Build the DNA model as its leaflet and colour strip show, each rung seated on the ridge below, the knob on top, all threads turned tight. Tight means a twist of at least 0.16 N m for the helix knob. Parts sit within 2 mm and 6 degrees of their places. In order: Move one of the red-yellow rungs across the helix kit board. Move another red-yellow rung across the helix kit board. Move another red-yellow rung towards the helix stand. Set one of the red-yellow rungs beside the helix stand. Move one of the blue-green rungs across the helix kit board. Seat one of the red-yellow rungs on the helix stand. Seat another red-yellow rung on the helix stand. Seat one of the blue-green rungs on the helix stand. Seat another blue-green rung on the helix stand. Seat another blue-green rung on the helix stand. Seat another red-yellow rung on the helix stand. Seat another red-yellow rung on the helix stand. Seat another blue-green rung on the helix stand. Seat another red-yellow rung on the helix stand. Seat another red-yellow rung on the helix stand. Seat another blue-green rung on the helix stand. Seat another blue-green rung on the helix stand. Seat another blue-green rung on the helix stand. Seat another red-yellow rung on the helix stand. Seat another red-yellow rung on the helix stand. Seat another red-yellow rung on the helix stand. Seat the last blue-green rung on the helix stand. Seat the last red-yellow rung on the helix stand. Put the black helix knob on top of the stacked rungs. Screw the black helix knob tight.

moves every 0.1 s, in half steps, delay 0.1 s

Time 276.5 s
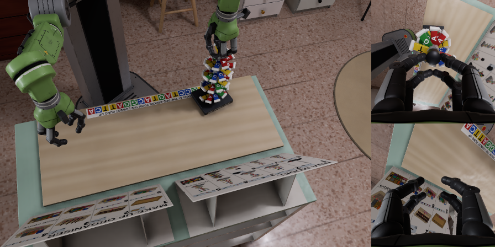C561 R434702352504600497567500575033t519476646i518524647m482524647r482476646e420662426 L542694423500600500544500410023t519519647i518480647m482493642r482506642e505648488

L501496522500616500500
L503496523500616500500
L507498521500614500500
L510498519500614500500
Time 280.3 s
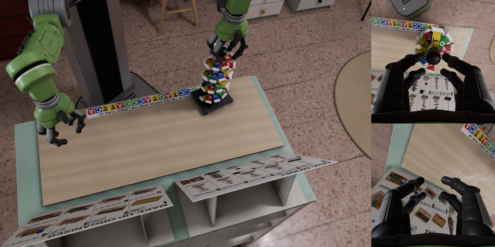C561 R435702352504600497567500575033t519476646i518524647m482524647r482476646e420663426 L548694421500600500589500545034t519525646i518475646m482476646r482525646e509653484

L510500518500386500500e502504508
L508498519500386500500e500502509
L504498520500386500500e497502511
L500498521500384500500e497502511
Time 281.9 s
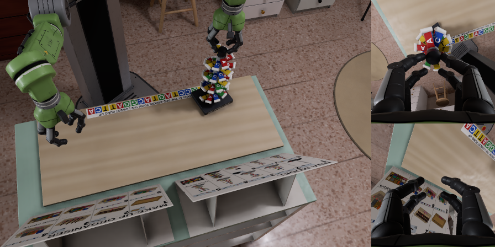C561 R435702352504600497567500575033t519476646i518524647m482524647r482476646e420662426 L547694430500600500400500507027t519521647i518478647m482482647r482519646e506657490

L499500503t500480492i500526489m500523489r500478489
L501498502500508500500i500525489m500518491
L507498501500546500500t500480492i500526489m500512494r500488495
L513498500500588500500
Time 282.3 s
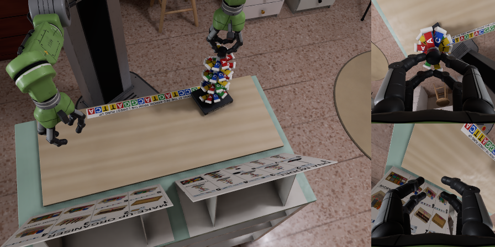C561 R435702352504600497567500575033t519476646i518524647m482524647r482476646e420662426 L547694430500600500400500509024t519520646i518480646m482495641r482506641e506657490

L516498496498610501500
L514498492498616501500
L510498490497616499500
L508498486499616498500e504470491
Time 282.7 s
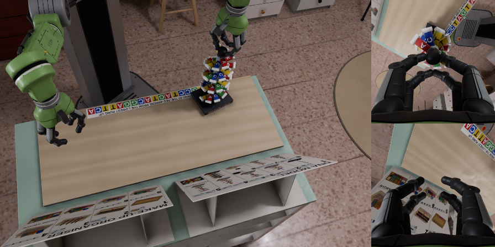C561 R435702352504600497567500575033t519476646i518524647m482524647r482476646e420662426 L550694428499600500431499572024t519519646i518480646m482495641r482506641e508653489

L504498486500616500500
L501498486500614500500
L497498486498614501500
L492498486498614501500e501496490
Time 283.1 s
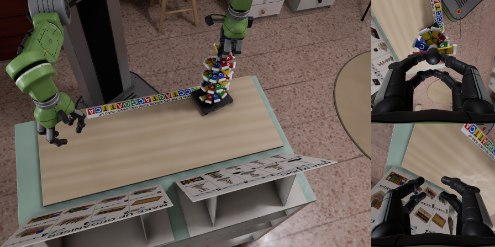C561 R435702352504600497566500575033t519476646i518524647m482524647r482476646e420662427 L551694425500600501507499600024t519519646i518480646m482495641r482506641e509647488

L489498488498616501500e499502489
L487498489499616498500e498504492
L485498492499614498500e495498496
L482498496500614500500e494500497
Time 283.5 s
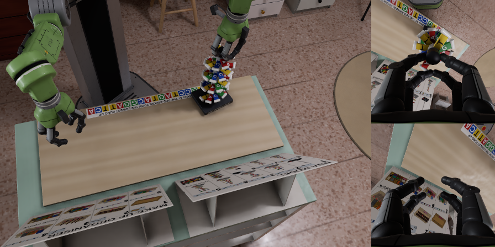C561 R435702352504600497567500575033t519476646i518524647m482524647r482476646e420662427 L549694422500600500579500561024t519519646i518480646m482495641r482506641e508647486

L482498501500616500500e495502498
L481498503500616500500e492504502
L481498508500614500500e493506504
L483498511500614500500e492506507
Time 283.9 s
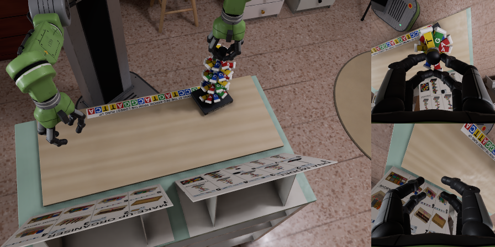C561 R435702352504600497567500575033t519476646i518524647m482524647r482476646e420662427 L546694421500600500598500482024t519519646i518480646m482495641r482506641e507647486

L485498515500614500500e493506508
L486498517500616500500e494508510
L490498519500616500500e496510509
L495498521500616500500
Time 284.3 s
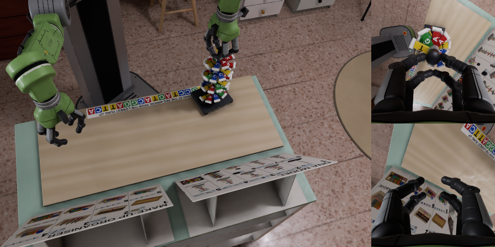C561 R435702352504600497567500575033t519476646i518524647m482524647r482476646e420662427 L543695423500600500553500415023t519519646i518480646m482495641r482506641e505649488

L498498522500614500500
L502498521500614500500
L506498519500614500500
L508498519500616500500
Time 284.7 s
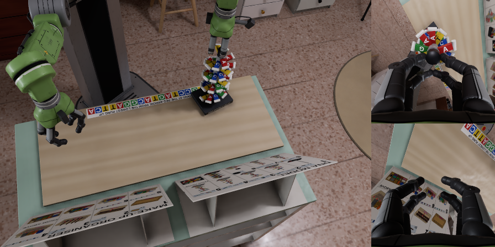C561 R434702352504600497567500575033t519476646i518524647m482524647r482476646e420662426 L542695426500600500473500404023t519519646i518480646m482495641r482506641e503647492

L511498517500616500500
L514498513500608500500t500486495i501521492m500509496r500491496
L509498509500568500500t500495499i500507498m500503499r500497499
L503498505500526500500t500501500i500499500m500499500r500501500
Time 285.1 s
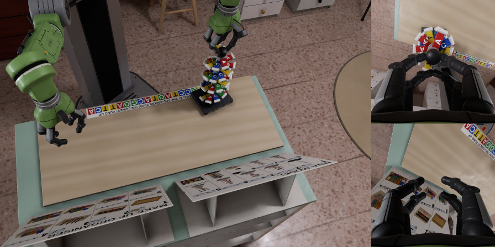C561 R435702352504600497567500575033t519476646i518524647m482524647r482476646e420662426 L544695429500600500416500446023t519519646i518480646m482495641r482506641e504647493

Lm500499500r500501500
Lt500501500i500498500m500498500r500502500
Lt500502500i500498500m500498500r500502500
Lt500504500i500496500m500493501r500507501
Lt500505500i500496500m500488503r500512503
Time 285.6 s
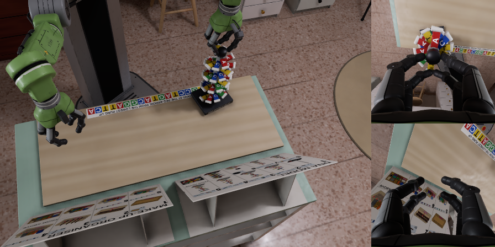C561 R435702352504600497567500575033t519476646i518524647m482524647r482476646e420662426 L545694429500600500406500465029t519522647i518477646m482492642r482508642e504647493

Lt500502500i500498500m500487504r500513504
Li500501500m500489503r500511503
Lm500493502r500507502
Li500501500
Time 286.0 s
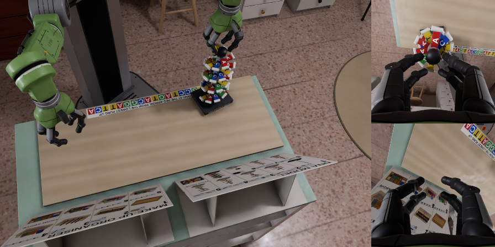C561 R435702352504600497567500575033t519476646i518524647m482524647r482476646e420662426 L545695429500600500406500465036t519526647i518474647m482479646r482521646e504647493

hold
Lm500499500
Lm500499500r500501500
Re501498497 L499498503500492500500e503512496
L495498498500454500500
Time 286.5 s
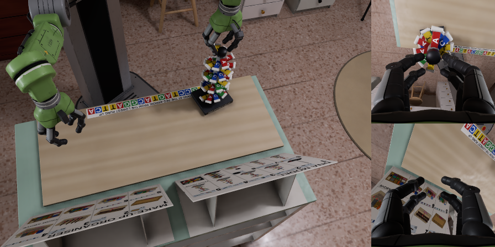C561 R435702352504600497567500575033t519476646i518524647m482524647r482476646e420662426 L545694429500600500407500464034t519525647i518475646m482476646r482524646e504647493

L488500495500412500500
L486498492500390500500
L487500489500386500500
L492498486500386500500
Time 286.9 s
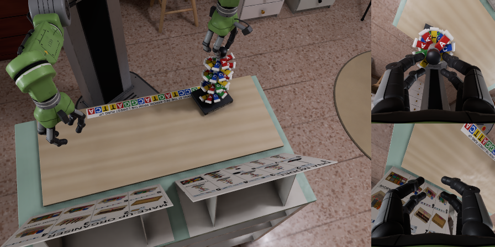C561 R435702352504600497567500575033t519476646i518524647m482524647r482476646e420662426 L543694428500600500446500416034t519525647i518475646m482475646r482525646e504652492

L497500486500384500500e505510484
L500498487500384500500e504498486
L501500486500386500500e504494486
L507498487500386500500e506496485
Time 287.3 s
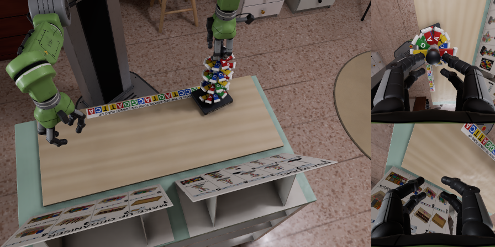C561 R435702352504600497567500575033t519476646i518524647m482524647r482476646e420662426 L542694424500600500526500403034t519525647i518475646m482475646r482525646e505654488

L510498490500384500500
L512500493500384500500e508502486
L515500494499386498500e508496489
Re501498497 L517498498499386498500e510502490
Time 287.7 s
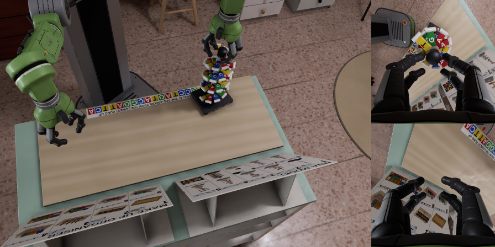C561 R435702352504600497567500575033t519476646i518524647m482524647r482476646e420662427 L544695421500600500584500445034t519525647i518475646m482475646r482525646e507654485

L516498500500384500500e511502492
L518498504500384500500e511498494
Re501498497 L518498508500386500500e510502497
L516498512500386500500e506504503
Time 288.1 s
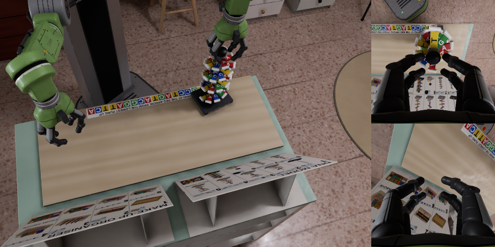C561 R435702352504600497567500575033t519476646i518524647m482524647r482476646e420662427 L548694421500600500597500526034t519525647i518475646m482475646r482525646e509653484

L512498514500384500500e504500507
L510500518500384500500e500498509
L506500519500386500500e499500512
Re503506496 L504498520500386500500e499500512
